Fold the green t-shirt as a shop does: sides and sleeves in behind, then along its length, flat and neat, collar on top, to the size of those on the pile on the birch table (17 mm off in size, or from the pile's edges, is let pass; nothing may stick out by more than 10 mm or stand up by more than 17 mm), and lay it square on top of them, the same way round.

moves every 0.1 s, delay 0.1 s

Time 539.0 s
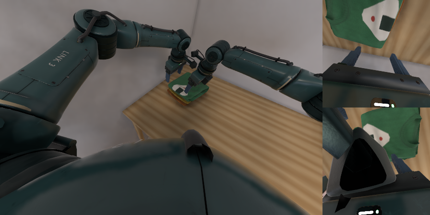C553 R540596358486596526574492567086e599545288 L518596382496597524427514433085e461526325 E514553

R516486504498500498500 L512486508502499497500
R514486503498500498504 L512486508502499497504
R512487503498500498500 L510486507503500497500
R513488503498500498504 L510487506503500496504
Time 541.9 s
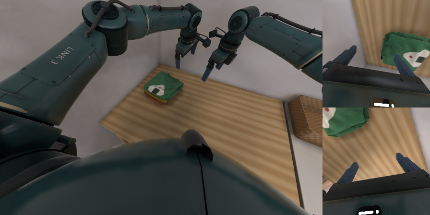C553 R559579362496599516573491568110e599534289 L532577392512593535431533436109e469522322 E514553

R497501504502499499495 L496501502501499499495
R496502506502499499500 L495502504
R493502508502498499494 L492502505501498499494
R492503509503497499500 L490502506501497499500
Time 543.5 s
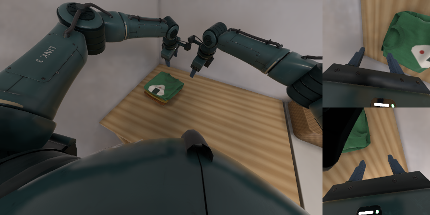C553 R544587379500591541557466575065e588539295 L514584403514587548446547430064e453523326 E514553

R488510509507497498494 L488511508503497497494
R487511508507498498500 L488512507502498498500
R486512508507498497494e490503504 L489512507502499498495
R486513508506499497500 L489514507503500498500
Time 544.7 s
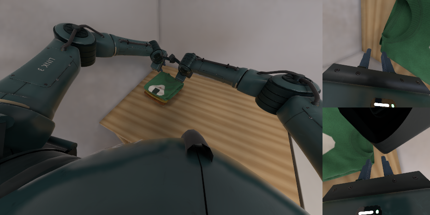C553 R529603389504576565546441566030e576548297 L501601411520578559455561435030e443533327 E514553

R499509501 L500508501
R499508502 L499508501
R500508501 L500507501
R500507501 L500507501
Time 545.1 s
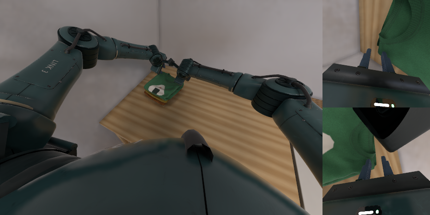C553 R528607390505574567545439565030e575551297 L501605412520578560456562435030e444535327 E514553

R500506501 L500507500
R500505501 L500506500
R500504500 L500504501
R500504500 L500503501
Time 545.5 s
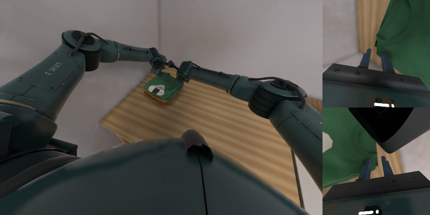C553 R528610390505574567545439565030e574552297 L501608412520578560456562435030e444537327 E514553

R500504500 L500503500
R500503500 L500503500
R500502500 L500502500
hold
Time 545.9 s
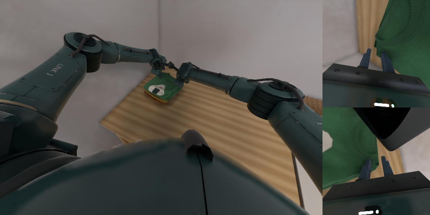C553 R528611390505574567545439565030e573553297 L501609412520578560456562435030e445538327 E514553

hold
L500501500
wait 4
R500501501
L500501501
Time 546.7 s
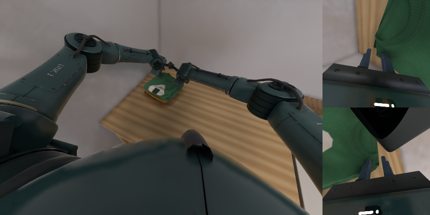C553 R528611390505574567545439565030e573553297 L501610412520578560456562435030e445538327 E514553

R500501501
R500501501 L501501501
L501501501
R500501501
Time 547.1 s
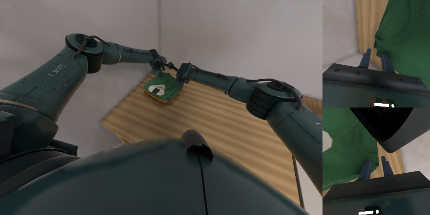C553 R528612390505574567545439565030e573553297 L501610413520578560456562435030e445538327 E514553

L500501501
hold
R500501500
R500501501 L500501501
hold
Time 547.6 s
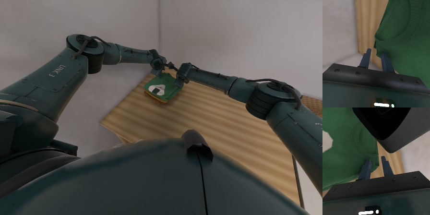C553 R528612391505574567545439565030e573554297 L501610413520578560456562435030e446539327 E514553

hold
L500501500
hold
R500502501 L500501501
hold
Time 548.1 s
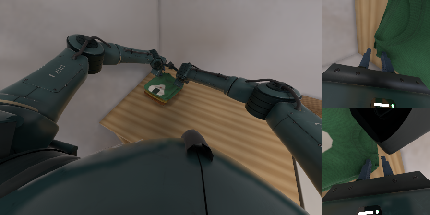C553 R528612391505574567545439565030e572554297 L501610413520578560456562435030e446539327 E514553

R500501500
hold
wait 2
R501501501 L501501501
R501501502
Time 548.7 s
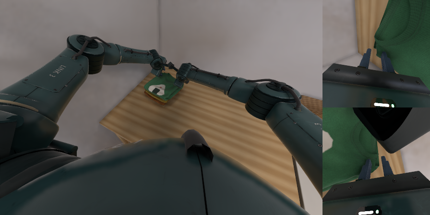C553 R528612391505574567545439565029e572554297 L501610413520578560456562435030e446539327 E514553

R502501502 L501502502
R502501502 L502502502
R502501503 L502501502
R502501503 L502501502
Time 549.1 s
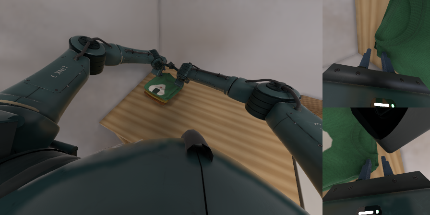C553 R529612391505574567545439565030e572554297 L502610414520578560456562435030e447540327 E514553

R502501503 L503501503
R503501503 L503501503
R503500502 L503501502
R503500502 L503501502
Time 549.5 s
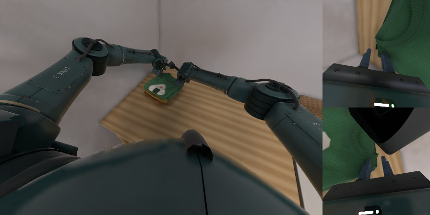C553 R529612392505574567545439565030e572554297 L503610415520578559455561435030e448541327 E514553

R503501503 L503501502
R502501503 L502500502
R501500503 L502500502
R502500503 L503501503
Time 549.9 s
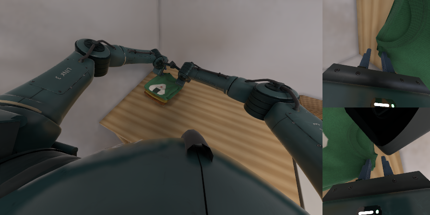C553 R531612393505574567545439565030e572554297 L504610415520578559456561435030e450541327 E514553

R502500503
R502501502 L502501501
R501501502 L501500502
R502501503 L502501502
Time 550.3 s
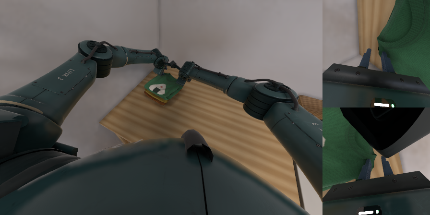C553 R532612394505574567545439565030e571554297 L505611416520578559456561435030e451542327 E514553

hold
R501501501
hold
hold
hold
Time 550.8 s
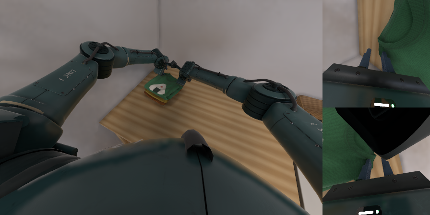C553 R532612395505574567545439565030e570554297 L505611416520578559455561435030e452543327 E514553

R500501500 L500501501
R500502501 L500502501
R499503501
R499504500 L500503500
R500504500
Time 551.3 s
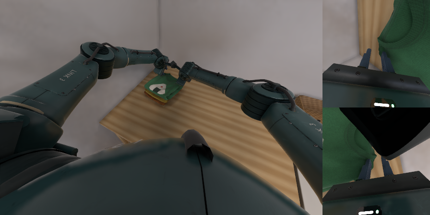C553 R532613395505574567545439565029e570555298 L505611417520578560456562435030e452543327 E514553

R500504500 L500503500
L500504500
hold
R500504500500500500500 L500503500
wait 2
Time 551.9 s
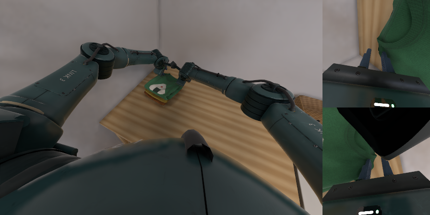C553 R532613396505574567545438564029e570555298 L505611417520578560456562435030e452543327 E514553

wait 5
L500504501
L501504501
R501504501 L501504501
R501505502 L502504502
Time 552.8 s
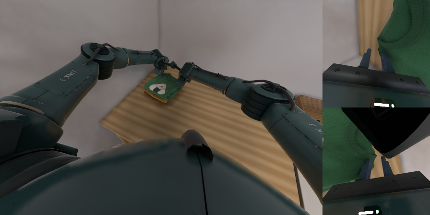C553 R532613396505574567545438564029e570555298 L505611417520578560456562435030e452544327 E514553

R502505502
R503504502 L502504502
R503504503 L502504502500500500500
R503504503 L502503502
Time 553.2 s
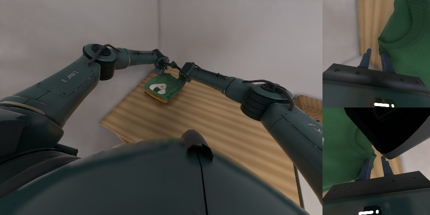C553 R532613396505574567545438565029e570555298 L506611417520578560456562435030e454545327 E514553

R503503502 L502503502
R504504503 L502504503
R504503503 L502503502
R503503502 L502503502
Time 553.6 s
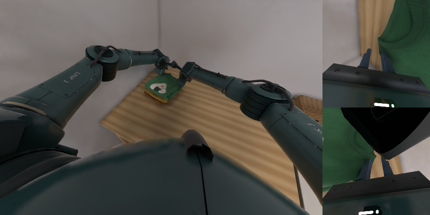C553 R533613397505574567545438565029e569555298 L506611418520578560455562435030e455546326 E514553

R504503502 L503503502
R503503502 L503503502
R503503502
R503503502 L501503502
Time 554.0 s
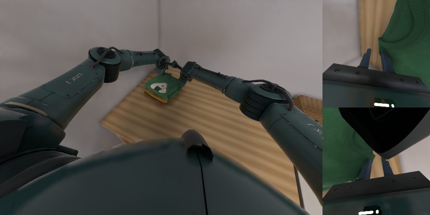C553 R534613397505574567545438565029e569555298 L507612419520578560455562435030e457546326 E514553

hold
L501502501
R501503501
hold
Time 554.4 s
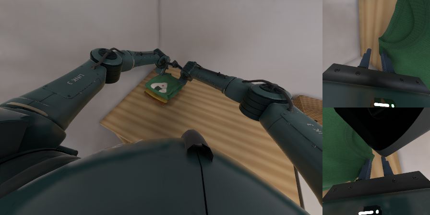C553 R534613398505574567545438565029e569555298 L507612419520578560455562435030e458547326 E514553

hold
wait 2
R501503501 L501503501
R501503502 L502503502
R502504503 L502503502
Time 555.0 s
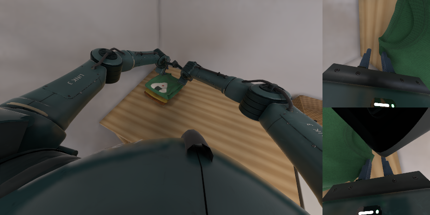C553 R535613398505574567545438564029e569555298 L507612419520578560456562435030e458547326 E514553

R502504503 L501503502
R502503503 L501503502
R502503503 L502503502
R502501502 L502501502
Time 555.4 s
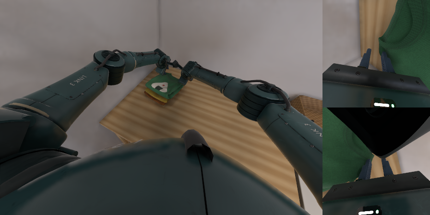C553 R535614399505574567545438565029e567555298 L508612420520578560455562435030e460548325 E514553

R501499501 L501500501
R501497502 L500498501501500500500
R500496502 L500496501
R500494501 L500494501
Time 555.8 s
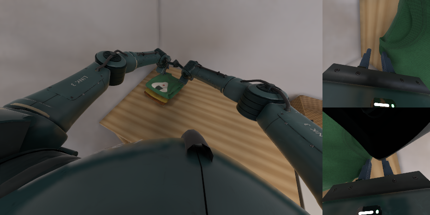C553 R536613400505574567545438565030e567555298 L508611420520577560455562435030e460548325 E514553

R501493500501500499500 L501493501
R501493500 L500493501
R501493500 L500493500501500500500
R501491500 L500492500
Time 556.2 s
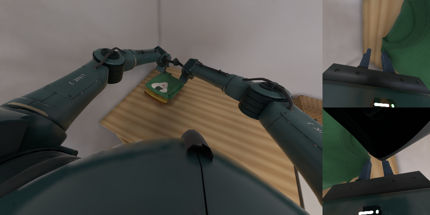C553 R536611400506573568544437564030e568554298 L508609420520577560455562436030e460547325 E514553

R501490499499499501505 L501490499500500500504
R502489498497500502500 L502489498498500501500
R504488495496500502504 L503488496497500502505
R505487492496500502500 L505486494497500502500
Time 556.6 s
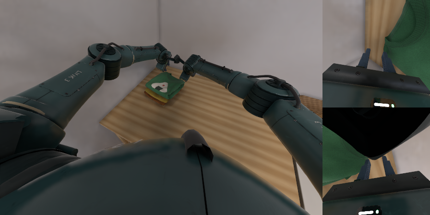C553 R537606400505575566545439565035e570552298 L509605420520577560455562435034e458543326 E514553

R508486490496501502503 L506484492497500502504
R509485488495501503500 L508485489497500502500
R510485486495500503504 L509484488497500502503
R511485484495500502500 L510484486497500502500
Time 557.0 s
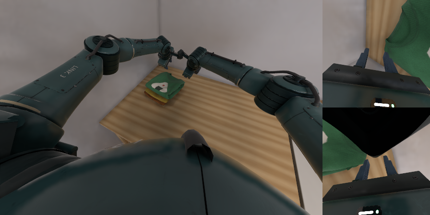C553 R540600395503579561548445569041e577548297 L511598416518581556453557433042e458538326 E514553

R511486482495500502503e522488494 L510484486497500502504e501483499
R511486482495500503500 L510486486497500502500e503485499
R511487483495501503503 L511487485497501502500e503487499
R510489483495502503500 L510488486497501502500
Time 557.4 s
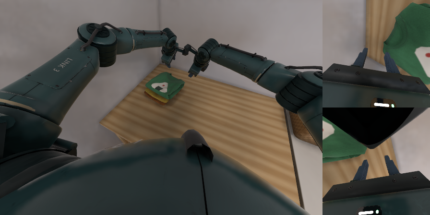C553 R545594388500583555549452573048e587544295 L516591410515583553452553430049e459532326 E514553

R509489483494502503500 L509489487496502503504
R508490482493503503500 L509490486496503503500
R507491482492504504504 L508491487496504503500
R506492481492505504500 L508492487496504504500
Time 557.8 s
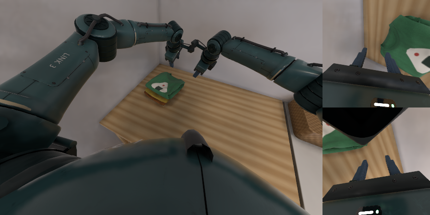C553 R549589380498588548554461574051e594541292 L520586404513587548448547429053e460528325 E514553

R506492481493505504500 L508493487496504504504
R506493480493504503500 L508493486496504503500
R505494480494504503503 L508494487496503503500
R504495481494504503500 L507495488497503503500
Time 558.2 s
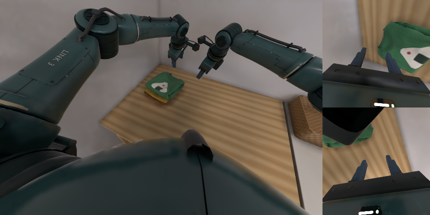C553 R552585372496592538561472574055e599539289 L524583398511590542441540430057e462525325 E514553

R504496483494503503500 L506495488497503502500
R504496484495503503500 L505496489497503502500
R504496485495503502500 L505497491497503502503
R503497487496502502500 L506497492498502502500
